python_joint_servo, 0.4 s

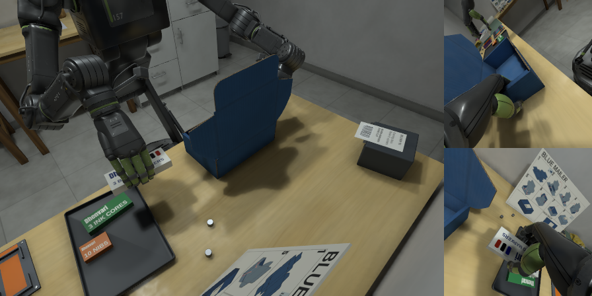R joints 33 30 -15 105 23 -93 25, 542 -276 900, 0 -1 -100, 99 -11 0, 51, tips 15 14 124, 21 79 125, 4 79 125, -13 79 122, -27 90 109. L joints 54 24 -49 59 87 -78 -75, 549 121 800, 3 -4 -100, 7 100 -4, 3, tips 16 -46 121, 21 -64 125, 4 -64 124, -12 -64 121, -28 -78 109. Torso joints 403. Base. Camera 965 -392 1327, -55 47 -70, 68 73 -5
right.servo_j([0.571, 0.516, -0.265, 1.832, 0.406, -1.629, 0.435])
right.gripper.move(0.051)
right.move_thumb(0.015, 0.014, 0.124)
right.move_index(0.021, 0.079, 0.125)
right.move_middle(0.004, 0.079, 0.125)
right.move_ring(-0.013, 0.079, 0.122)
right.move_little(-0.027, 0.090, 0.109)
left.servo_j([0.942, 0.414, -0.856, 1.035, 1.522, -1.361, -1.310])
left.gripper.move(0.003)
left.move_thumb(0.016, -0.046, 0.121)
left.move_index(0.021, -0.064, 0.125)
left.move_middle(0.004, -0.064, 0.124)
left.move_ring(-0.012, -0.064, 0.121)
left.move_little(-0.028, -0.078, 0.109)
torso.move(0.403)
base.move(0.000, 0.000, 0.000)

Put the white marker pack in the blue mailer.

right.servo_j([0.638, 0.317, -0.463, 1.931, 0.240, -1.807, 0.603])
right.gripper.move(0.036)
right.move_thumb(0.015, 0.028, 0.122)
right.move_index(0.021, 0.071, 0.124)
right.move_middle(0.004, 0.075, 0.125)
right.move_ring(-0.013, 0.077, 0.122)
left.servo_j([0.942, 0.415, -0.857, 1.036, 1.520, -1.359, -1.309])
left.gripper.move(0.000)
left.move_thumb(0.020, -0.074, 0.104)
left.move_index(0.020, -0.043, 0.116)
left.move_middle(0.004, -0.055, 0.120)
left.move_ring(-0.012, -0.062, 0.120)
